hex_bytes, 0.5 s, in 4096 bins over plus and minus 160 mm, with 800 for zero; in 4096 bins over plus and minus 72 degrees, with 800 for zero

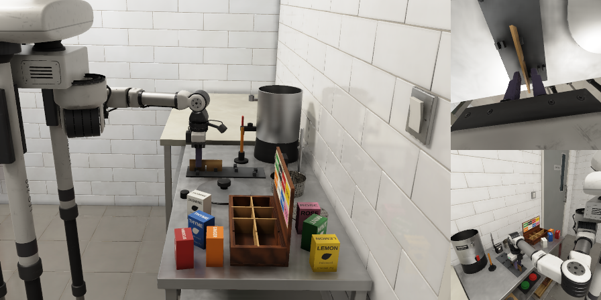R -82 566 1450, 0 100 0, 2 0 -100, 22. Base. Camera 607, 1 34 94, 100 -2 0

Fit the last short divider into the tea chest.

7FF800802800800800FFB800800800
